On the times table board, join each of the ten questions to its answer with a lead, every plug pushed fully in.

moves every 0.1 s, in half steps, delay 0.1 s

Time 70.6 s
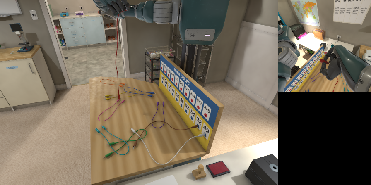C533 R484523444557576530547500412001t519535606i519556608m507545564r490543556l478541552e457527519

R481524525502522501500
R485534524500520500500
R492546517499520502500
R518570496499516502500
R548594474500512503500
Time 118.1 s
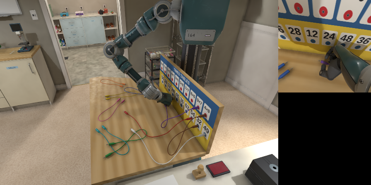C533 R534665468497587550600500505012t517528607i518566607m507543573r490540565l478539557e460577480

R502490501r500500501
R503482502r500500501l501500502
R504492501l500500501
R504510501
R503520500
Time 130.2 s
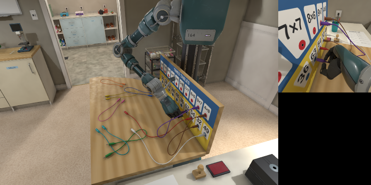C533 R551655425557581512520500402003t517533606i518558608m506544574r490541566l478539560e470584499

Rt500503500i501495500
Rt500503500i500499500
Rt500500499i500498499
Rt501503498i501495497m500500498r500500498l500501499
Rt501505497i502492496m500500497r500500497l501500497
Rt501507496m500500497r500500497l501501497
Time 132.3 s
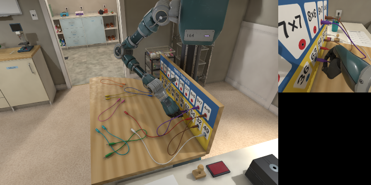C533 R553657424557581512520500402000t516542605i519550607m506545563r490542556l478542551e473586501

Ri505480484
Rt506520485i505480483
R513490502
hold
R516488502l500500499
R520486503
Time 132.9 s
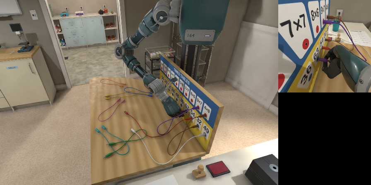C533 R554657425557581513520501402000t515542606i519550608m506545562r490543556l478542551e473586501

R524482501497500500500
R526484502
R526484502
hold
hold
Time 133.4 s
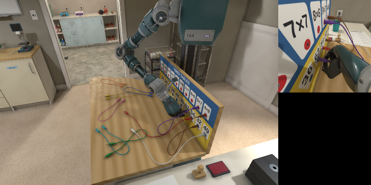C533 R555657425557582512520500402000t515542606i519550608m506545562r490543556l478542551e475587502

hold
hold
R529482502
R533482503
R533482503
R533482503498498499500
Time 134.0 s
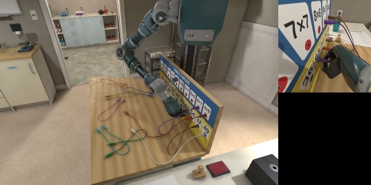C533 R555657425557581512520501402000t515542606i519550608m506545561r490543556l478542550e475588502

Rt506521485i505480482
R532482504
hold
Ri505479481
hold
Rt507521484
hold
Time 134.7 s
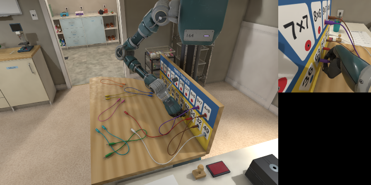C533 R555657425557581513521500402000t514542606i519549608m506546560r490543556l478542550e475588501

hold
R526482505
R518482503
R515482504496502502500
hold
R516482502
hold
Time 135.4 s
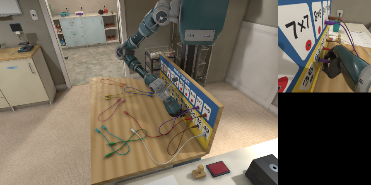C533 R555657425557582512521500402000t514542606i519549609m506546561r490543556l478542550e475587502

hold
R512486501i505479482
R506488499t506517487i504484485r500500501l501500501
R501488498t505504495i501498494m500498506r500497503l501498503
R498488496t503490500i498513499m500498511r500498506l501498505
R495488496t503486501i498516500m500499508l501498507
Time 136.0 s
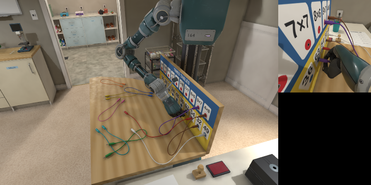C533 R555657425557582512521500402000t514542606i519552608m506544564r490541558l478540553e474587501

R496488495t503486501i498514500m500500507r500500503
R500494497t501492500i499506500m500500505r500500502l500500503
R498498496t500498500m500501505r500500502
R496498499m500501502r500500502l500500501
R496496499i500499500r500500502
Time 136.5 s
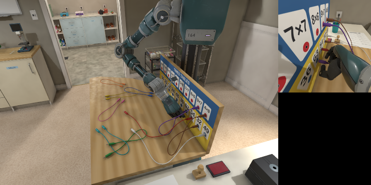C533 R553655424557582511520499402014t517527607i517567608m506543574r490541564l479539559e473586501

R500492500t500501499r500500502
R501492498
R503494500
hold
R502498501
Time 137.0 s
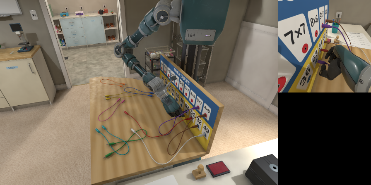C533 R553654424557582511520499402012t517528606i517566608m506544574r490540566l479539559e472585501

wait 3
R506502502500498500500
R509506504500496500500t500502500i500497500
R509506504t500504500i500495500
R508504503500498500500
Rt500503500i501495500
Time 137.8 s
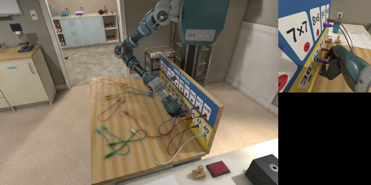C533 R554655425556582512522499402009t517530606i518564608m506544574r490540566l479539559e472585500

Ri501495500
Rt500502500i501495500
Rt500503500i500495500
Rt500503500i500495500
Rt500500499i500498498
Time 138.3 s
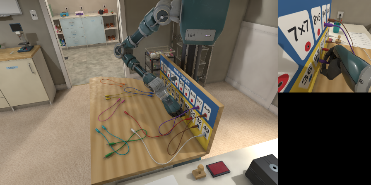C533 R554655425557582512523499403002t517534606i519557608m506544574r490540566l479539559e472585500

Rt501504497i501495496m500500498r500500498l500501498
Rt501508495i502492494m500500497r500500497l501500497
Rm500500497r500500497l501501497
Rt501509496i502491495m500500497r500500497l501501498
R504500501t500508497i501491496m500500497r500500497l500500498
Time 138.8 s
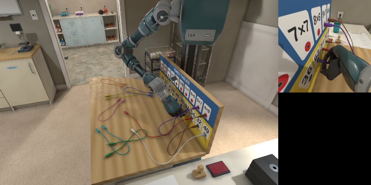C533 R554655425556582512523499403000t518534606i519556608m506544571r490540563l479539557e472585500

R512498504501506498500t500509496i501490495m500500497r500500497l500500498
R520498507501512498500t501509495m500500497r500500497l500500498
R526498509501514496500t502510495i502489494m500500497r500501497l500501498
R528500509501516496500t503512494i503487492m500500497l500501498
R527500508501514498500t504514493i504485490m500500497r500501498l500501498
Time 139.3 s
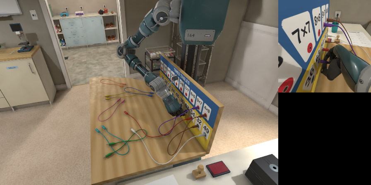C533 R556655426558581509516499401000t516535606i518556608m506544566r490541559l479540553e476587505

R526500509501510498500t504516491i504483488m500501498r500501498
R522500507500508497500t505518489i505481486m500501498l500501499
Rt506520488i505479485r499501499
R507498500500496500500
R495498496500488503500
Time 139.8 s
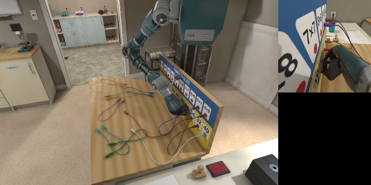C533 R558655426560580504508499400000t515535605i518556608m506545563r490542556l478542551e483589511

R494500495500490503500r500501500
hold
Rt504519488i504482486
R498500499t504521486i505480484
hold
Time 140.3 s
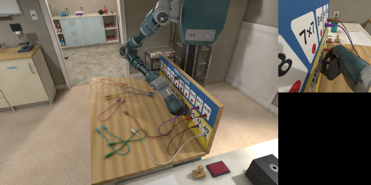C533 R557655426559580508514499401000t517535606i519555609m506545563r490543556l478542551e478588507

hold
Rt502511494i502489493
Rt500499500i500499500
Ri499501500
Rt499498500i497502500
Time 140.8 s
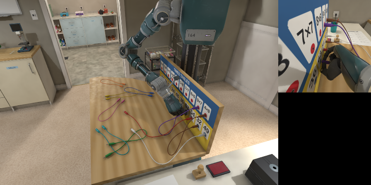C533 R557655426559580507513499401001t517534607i521556609m506545563r490543556l478542551e478588507

Rt500498500i499502500
Rt500497500i499502499
Rt500497500i499506499m500499504r500498503l501498502
Rt500499500m500499506r500497504l500499503
Rt501501500i500503500m500500506r500497504l501498505
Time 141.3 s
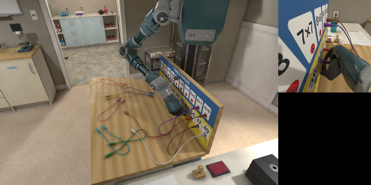C533 R557655426559580508513500401007t517530606i518560608m506544564r490542557l478541552e478588507

Rm500500506r500499505l500499504
R496500499499498502500m500500505r500500504
R485500496499494504500m500500504r500501503l500500502
R478502496499492504500r500500502
R475504496499490504500r500500502l501500502
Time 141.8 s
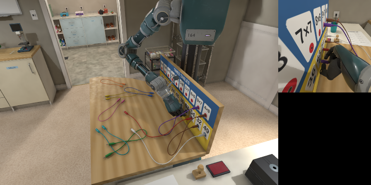C533 R555655426558581508515499401007t518531606i518563608m506544573r490540564l478540557e476587505

R480504497499492504500
R490500497
hold
hold
Rt500504500i501494500
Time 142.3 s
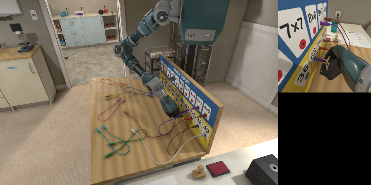C533 R551655425555583511520499402007t518531606i518563608m506544574r490540566l479540559e471584501

hold
Ri500494500
Rt500502500i500494500
Ri501494500
Rt500502500i500499499
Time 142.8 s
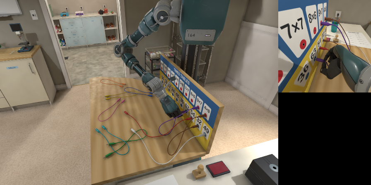C533 R551655425555583511520499402000t518536607i518556609m506544574r490540566l479540559e471584501

Rt500500498i501497497
Rt500504496i501494495m500500498r500501498l500500498
Rt501507495i502490494m500500497r500500497
Rm500500497r500500497l501500497
Rt501506498i501492496m500500497r500500497
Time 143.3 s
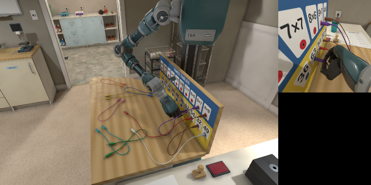C533 R551655425555583511520499402000t518536605i519554608m506544572r490540564l479540558e471584501

Rt501507497i501491495m500500497r500500497l501501498
Rt501506498m500500497r500500497l500500498
Ri501492496m500500497r500500497l500500498
Rt500506497i499491494m500500497l500500498
Rt500507497i498490494m500500497r500501497l500501498
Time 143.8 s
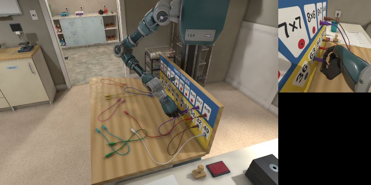C533 R550656424555583511520499402000t519537605i523553609m506544567r490540560l479540554e471584501

Rt500508496m500500497l500501498
Rm500501498
Rr500501499l500501499
Ri499490494m500501499
Rr499502499
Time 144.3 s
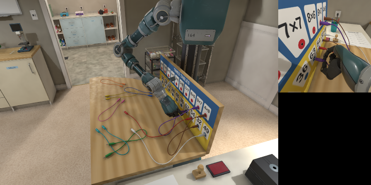C533 R550655424555583511520499402000t518538605i522552608m506545563r490541557l478541551e471584501

R502500501
hold
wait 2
Rt501508497
R503498502t501506498i501494495m500499502r500500501l500500501
R506498502t500499501i500503498m500499505r501497503l500500503
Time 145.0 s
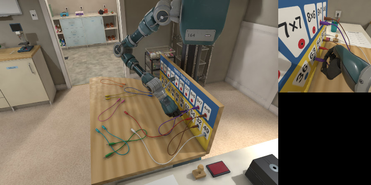C533 R550656424555583511520499402000t518538605i520552608m506545563r490543556l478542551e471584501

R506498502t500493502i499510499m500498508r501497506l501498507
Rt500490503i498511500m500500506r500499505l501497507
Ri497510500m500500506r500500504
Rt500497499i498504500m500500504l500500502
Rt500500499r500500502l500500501
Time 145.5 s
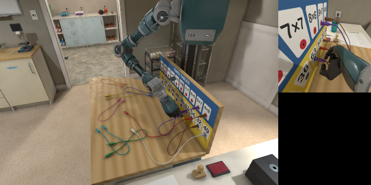C533 R551655425555583511520499402010t518529608i518564608m506544572r490540563l479539559e471584501

Rr500500502
Rr500500502
hold
R503498502
R504496501
R506496502
R507496500
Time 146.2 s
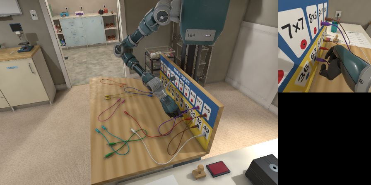C533 R551655425555583511520499402010t518529607i517565607m506543574r490540566l478539560e471584501

hold
R503498500
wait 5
R500500500
hold
hold
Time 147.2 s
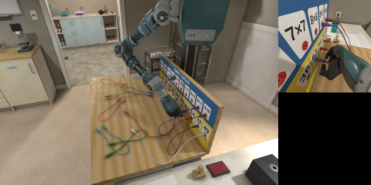C533 R551654425555583511520499402010t518529607i517565607m506543574r490540566l478539560e472584502

hold
R500500497t500504500i501496501
R499502494t500505500
Ri501495500
Ri500494500
Ri500494500
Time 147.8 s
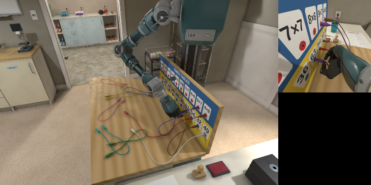C533 R551655424555583511520499402003t518534607i519560608m506543574r490540566l478539560e471584501

Rt500501500i501495500
Rt500502500i501494500
Rt500503500i501495499
Rt500501499i500498498
Rt501505496i501495495m500500498r500500498l501500498
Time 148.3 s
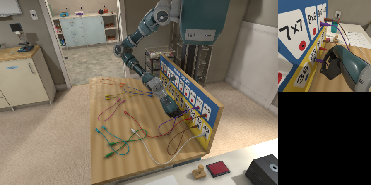C533 R551655424555583511520499402000t517535608i519554609m507543574r490540566l478539560e471584501

Rt501508494i501492494m500500497r500500497
Rt501509494i502491494m500500497l501500497
Rt501511494i502489494m500500497r500500497
R506500502t502518489i503483488m500500497r500500497l500500497
R513498502t503521487i503480485m500500497r500500497
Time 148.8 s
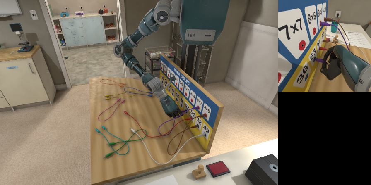C533 R551655424555583511520499402000t517537605i521552608m507544570r490540562l479539556e471584501

R516496505m500500497r500500497l500501498
R519496505m500500497l501501498
R521494506m500500497r500501498l500501498
R521494506i504482488m500500497l500501498
R521494506t503518490m500501498r499501499
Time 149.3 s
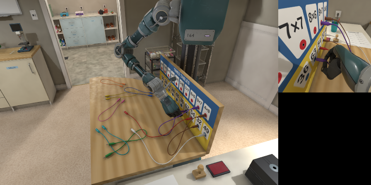C533 R551656424555583511520499402000t517539603i519551606m507544565r491540558l479540553e473585502

Rm500501498r499501499l500501499
Rl500501499
Rt504518489i504482487r500501499
hold
Rt505518488i504481486r500502499
R522494507
R524496505
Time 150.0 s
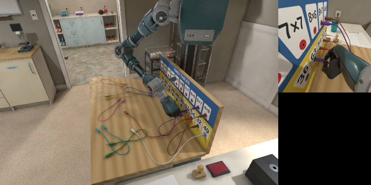C533 R551656424555583511520499402000t515541604i519550607m507545563r490542556l478542551e473586502

R525498507
hold
Rt505519487
R517494508i505480484
Rt506520485i505480482
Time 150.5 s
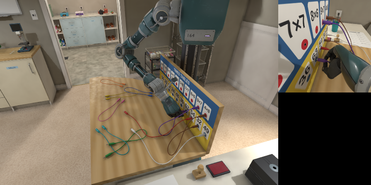C533 R553657425555583511520500402000t515541606i520549608m507545562r490543556l478542551e474587502

Rt506521485
hold
hold
hold
hold
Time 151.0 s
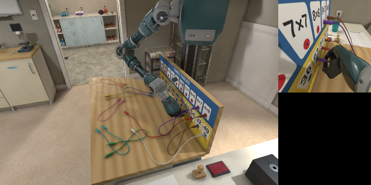C533 R554657425555583511520500402000t515542606i519549608m507545562r490543556l478542551e474587502

hold
hold
hold
R502494501i505480482
R496494499t505514491i503487488m500500502r500499502l500499501
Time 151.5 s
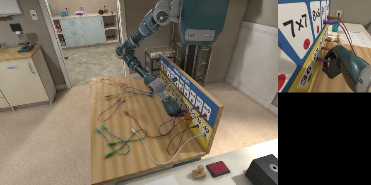C533 R554657425555583511520500402000t515542606i519549608m507545562r490543556l478542551e474587502

R493494500t503500498i500502496m500499504r500499503l501499503
R490494500t503489501i498514499m500499509r500498508l501497506
R488494499t503487502i498514500m500499507r500499505l501498507
R494494498t502488502i498511501m499500505
R500496500t500495500i499504501m499500503r500500502l500500502
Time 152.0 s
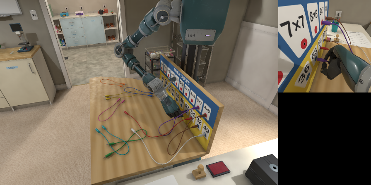C533 R551656425555583511520499402004t517533607i518561607m507543570r490541563l479539557e472585501

R503494500t500499499l500500501
R502494501t500501499i500499500m500500502r500500502
R502494501
Rr500499501
Rr500499501
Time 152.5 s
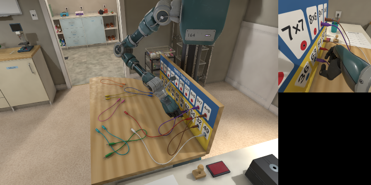C533 R551655425555583511520499402010t518529606i517565608m506543574r490541565l479539560e471584501

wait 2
R501498498t500505500i501495500
hold
Ri501495500
R502498501i500494500
Rt500501500i500495500
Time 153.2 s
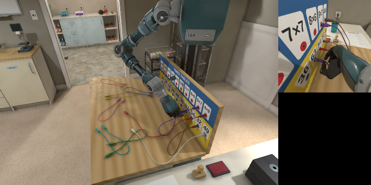C533 R551654424555583511520499402003t518534607i518560608m506543574r490540566l479539560e471584501

Rt500502500i501494500
Rt500503500i501494499
R503500500t500499500i500499499
R507500500t500503497i500496496m500500499r500500499l500500499
R510500503t501507495i502493495m500500497r500500497l501500497
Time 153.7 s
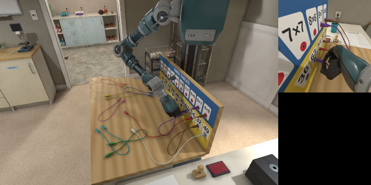C533 R551654424555583511520499402000t518534607i519555609m506543574r490540566l479539560e471584501

R512500504t501510495i502491495
R512498504m500500497r500500497l501501497
R513498502t502509495m500500497r500500497l501500497
R512498504m500500497r500500497l500500498
Rm500500497r500500497l500500498
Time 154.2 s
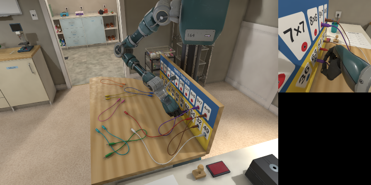C533 R552654424555583511520499402000t516535606i520555608m506543569r490540561l479539555e472585502

hold
Rt503510495i501490494m500500497r500501498l500501498
R515498504t503511494i501489493m500500497r500501498
R519498505
R521498506m500501498r499501499l500501499
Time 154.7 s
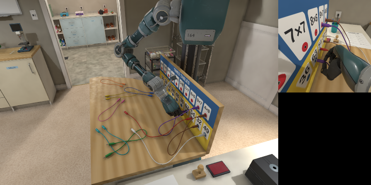C533 R552654424555583511520499402000t516535606i520555608m506543565r491541558l479540552e472585502

R520498507t505511494i498487492r499501499
Rm500501499l500501499
R515500506
Ri502488493r500502499
hold
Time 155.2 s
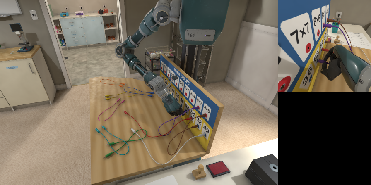C533 R554654425555583511520499402001t517535606i518556609m506545563r490542557l478541551e474586503

Rt502509496i501491495r500501500
R506498505t501503499i497495498r500499500
R502498504t500499500i496500500
R496500502t500498500i498501500r500499500
R491502498t500498500i499502499
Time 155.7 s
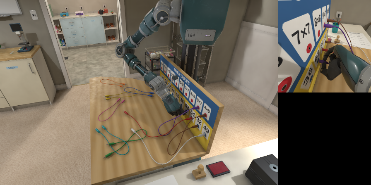C533 R554654425555583511520499402001t517534606i520556609m506545563r490542556l478541551e474586503

R488504496t500497500i499503499
R488504496i499503500
Rt500500499
R500500500t500501500i500503500m500499505r500499502l500499501
Ri500502499m500499506r500499506l501498505
